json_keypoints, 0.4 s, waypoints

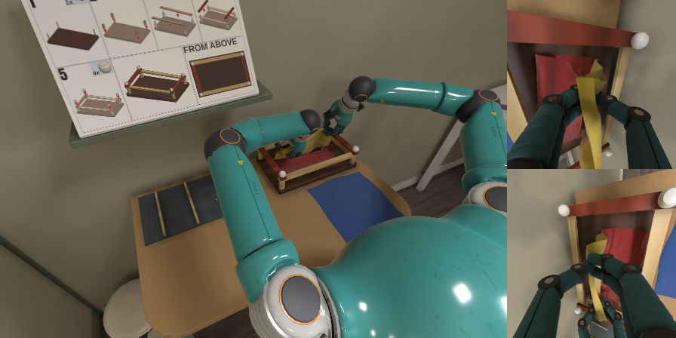R 616 -210 157, 46 1 -89, -89 -5 -46, 0, tips 0 -4 143, 12 2 144, -12 4 145. L 622 -54 99, 50 -5 -86, 86 5 50, 0, tips 0 10 143, 12 -2 145, -12 -2 145. Base. Camera -29 322 719, 68 -24 -69, -36 -93 -3
{"right": {"points": [560.6, -210.4, 263.9, 624.6, -209.0, 161.9, 606.9, -210.0, 152.7], "thumb": [0.0, -3.6, 142.6], "index": [11.5, 2.4, 144.4], "middle": [-11.5, 4.5, 144.9]}, "left": {"points": [561.4, -47.5, 202.6, 630.5, -53.4, 104.2, 613.2, -54.4, 94.1], "thumb": [0.0, 10.4, 143.5], "index": [11.5, -2.1, 145.0], "middle": [-11.5, -2.0, 144.8]}, "base": [0.0, 0.0, 0.000]}

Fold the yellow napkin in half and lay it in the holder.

{"right": {"points": [558.8, -211.9, 263.3, 622.0, -210.1, 160.8, 604.1, -211.1, 151.7], "thumb": [0.0, 1.9, 140.2], "index": [11.5, -2.1, 142.1], "middle": [-11.5, -2.3, 141.8]}, "left": {"points": [561.3, -47.5, 203.0, 630.5, -53.4, 104.6, 613.2, -54.4, 94.6], "thumb": [0.0, 3.3, 139.7], "index": [11.5, 3.8, 142.4], "middle": [-11.5, 3.5, 142.0]}, "base": [-0.1, 0.0, 0.000]}
